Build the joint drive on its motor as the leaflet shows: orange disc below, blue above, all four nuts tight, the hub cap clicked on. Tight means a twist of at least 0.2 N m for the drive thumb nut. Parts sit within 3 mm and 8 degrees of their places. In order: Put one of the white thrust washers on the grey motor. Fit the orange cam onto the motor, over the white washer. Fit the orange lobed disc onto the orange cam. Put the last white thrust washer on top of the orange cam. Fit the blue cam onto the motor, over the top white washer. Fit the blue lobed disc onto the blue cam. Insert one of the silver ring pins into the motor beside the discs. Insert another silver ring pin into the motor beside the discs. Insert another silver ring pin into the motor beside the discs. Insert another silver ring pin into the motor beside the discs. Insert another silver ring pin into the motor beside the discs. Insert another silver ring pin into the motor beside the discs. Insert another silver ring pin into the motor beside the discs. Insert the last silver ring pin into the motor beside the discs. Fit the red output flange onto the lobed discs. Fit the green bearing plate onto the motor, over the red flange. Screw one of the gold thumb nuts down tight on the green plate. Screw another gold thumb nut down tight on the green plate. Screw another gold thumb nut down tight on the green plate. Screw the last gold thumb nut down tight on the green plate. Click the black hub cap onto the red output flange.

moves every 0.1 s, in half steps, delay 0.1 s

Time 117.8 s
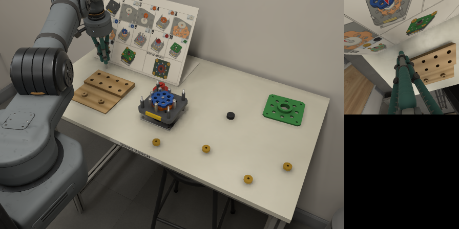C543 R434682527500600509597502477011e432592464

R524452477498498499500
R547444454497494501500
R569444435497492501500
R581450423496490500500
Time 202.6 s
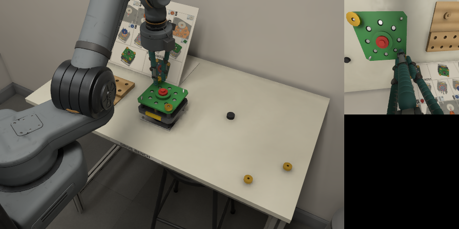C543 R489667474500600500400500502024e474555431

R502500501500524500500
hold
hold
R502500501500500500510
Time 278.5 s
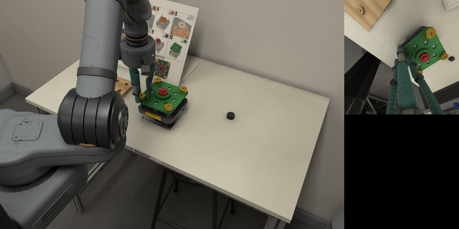C543 R476667452500600500530500595031e471553410

R501500498500392500487
R501498498500432500500
R499500502500476500500
hold
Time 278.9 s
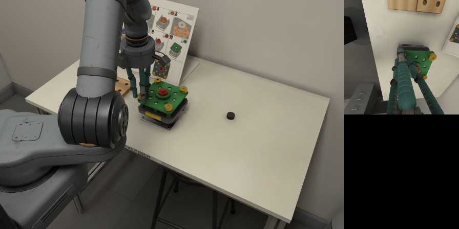C543 R476667452500600500468500595026e471552410

hold
hold
R500500500500508500504
R500500500500548500500
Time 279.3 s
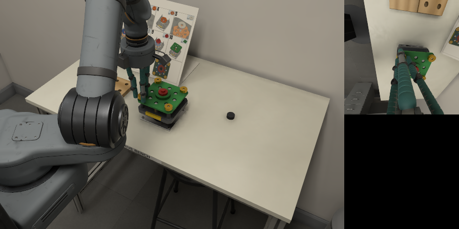C543 R476667452500600500469500595025e471552410

R500500500500592500500
R500500500500612500500
R500500500500616500500e500504496
R500500500500616500500
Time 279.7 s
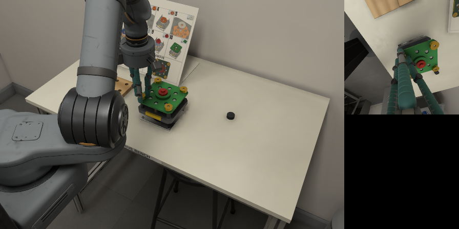C543 R476668452500600500545500589024e471553409

R500500500500616500500
R500500500500616500500
R500500500500616500500e500506496
R500500500500616500500
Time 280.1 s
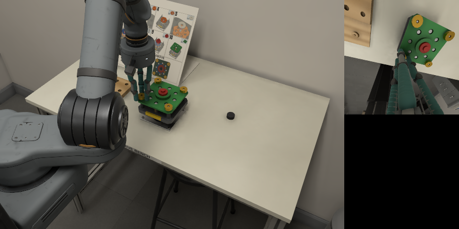C543 R476668452500600500594500534024e471553409

R500500500500616500500
R500500500500616500500
R500500500500616500500
R500500500500616500500
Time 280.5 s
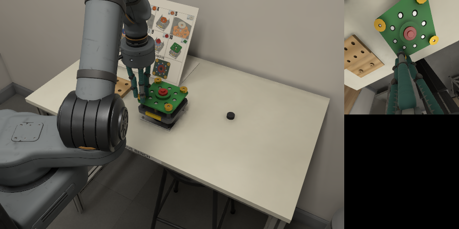C543 R476668452500600500580500440024e471554409

R500500500500616500500e501508491
R500500500500616500500
R500500500500618500500
R500500500500616500500
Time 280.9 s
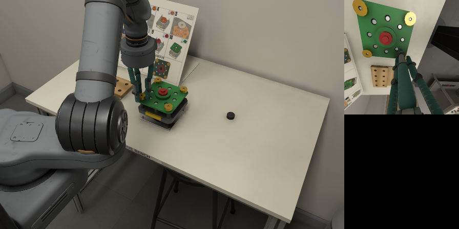C543 R476668452500600500517500401024e471555408

R500500500500616500500
R500498500500616500500
R500498500500616500500
R500498500500616500500
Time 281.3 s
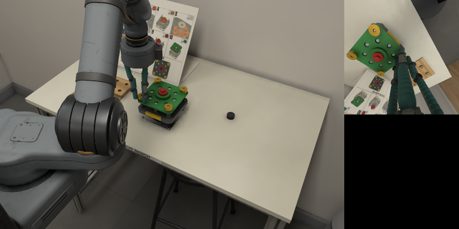C543 R476668452500600500435500424024e471555407

R500498500500616500500e501510494
R500498500500616500500
R500498500500608500500
R500498500500568500500
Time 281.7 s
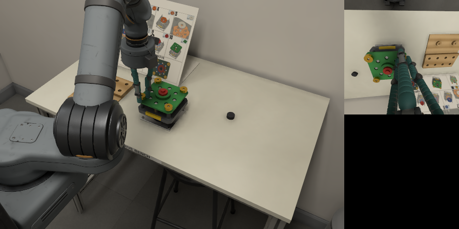C543 R476668452500600500400500509024e471557406

R500498500500526500500
hold
hold
hold
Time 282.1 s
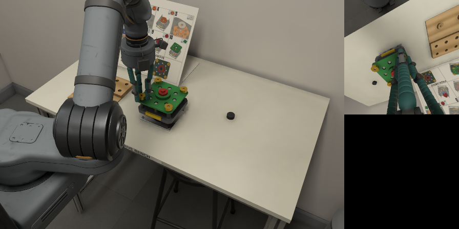C543 R476668452500600500402500520024e471557406

hold
hold
R500496500
hold
hold
R500496500500500500510
R500496500500500500506
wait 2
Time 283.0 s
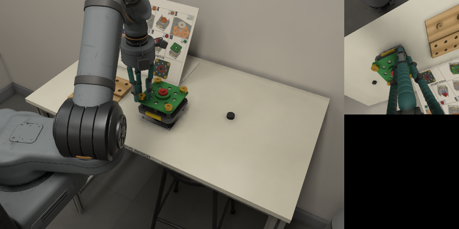C543 R476667452500600500402500520031e471556406

R500502500500474500500
R500502500500428500500
R500500500500394500500
R500500500500384500500
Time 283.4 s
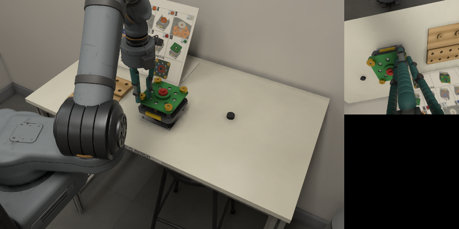C543 R476667452500600500407500464031e471556406

R500500500500384500500
R500500500500384500500
R500500500500384500500e500500500
R500500500500384500500
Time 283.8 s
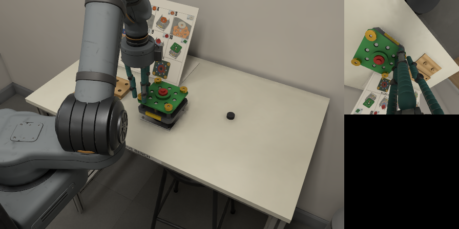C543 R476667452500600500468500405031e471555407

R500500500500384500500
R500500500500384500500
R500502500500384500500
R500502500500384500500
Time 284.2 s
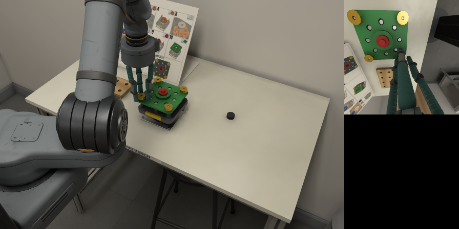C543 R476668452500600500552500414031e471554408

R500500500500384500500
R500500500500384500500e500502500
R500500500500384500500
R500500500500384500500
